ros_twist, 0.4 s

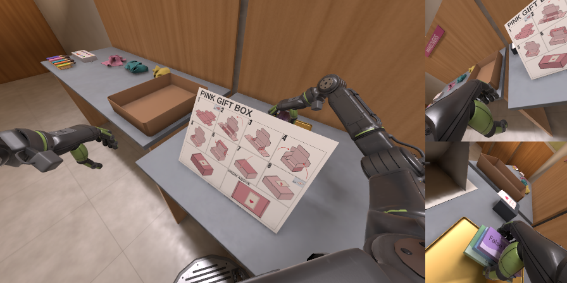R 554 -437 928, 2 -1 -100, 72 70 1, 69, tips 16 4 124, 21 89 125, 4 89 126, -13 89 122, -28 84 110. L 444 215 1018, 17 -9 -98, -85 48 -19, 50, tips 15 -14 124, 21 -79 126, 4 -80 125, -12 -79 121, -28 -82 109. Base. Camera 101 -19 1357, 68 -16 -71, -23 -97 0

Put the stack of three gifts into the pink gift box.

right_twist: {linear: {x: -0.068, y: 0.014, z: 0.200}, angular: {x: 0.01, y: 0.02, z: -0.45}}
right_gripper: {position: 0.055}
right_thumb: {thumb_x: 0.000, thumb_y: 0.000, thumb_z: 0.000}
right_index: {index_x: 0.000, index_y: 0.000, index_z: 0.000}
right_middle: {middle_x: 0.000, middle_y: 0.000, middle_z: 0.000}
right_ring: {ring_x: 0.000, ring_y: 0.000, ring_z: 0.000}
right_little: {little_x: 0.000, little_y: 0.000, little_z: 0.000}
left_twist: {linear: {x: 0.000, y: 0.000, z: 0.000}, angular: {x: 0.00, y: 0.00, z: 0.00}}
left_gripper: {position: 0.050}
left_thumb: {thumb_x: 0.000, thumb_y: 0.000, thumb_z: 0.000}
left_index: {index_x: 0.000, index_y: 0.000, index_z: 0.000}
left_middle: {middle_x: 0.000, middle_y: 0.000, middle_z: 0.000}
left_ring: {ring_x: 0.000, ring_y: 0.000, ring_z: 0.000}
left_little: {little_x: 0.000, little_y: 0.000, little_z: 0.000}
cmd_vel: {linear: {x: 0.000, y: 0.000}, angular: {z: 0.000}}
